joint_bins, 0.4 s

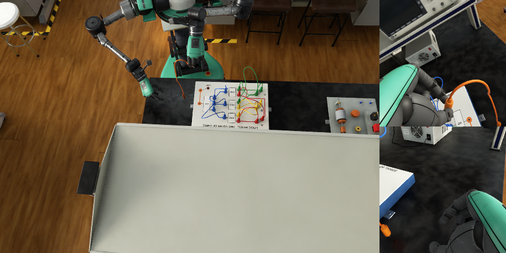R joints 93 77 -86 114 75 -36 64, 568 -216 81, 9 59 -80, 99 -16 0, 18, tips 15 23 124, 15 70 125, 6 43 74, -10 40 66, -21 39 60. L joints 121 15 -69 74 75 -89 51, 593 -36 350, -1 -15 -99, -98 18 -2, 1, tips 15 -36 124, 16 -58 126, 7 -45 63, -10 -43 56, -22 -42 51. Torso joints 165. Base. Camera 1359 -93 1396, -40 0 -92, 18 98 -8

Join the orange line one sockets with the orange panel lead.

125 125 126 135 102 120 147 50 128 128 128 128 128 128 128 128 128 128 128 128 128 128 128 137 111 125 99 126 121 92 0 128 122 126 129 134 125 128 128 128 128 128 128 128 128 128 128 128 128 128
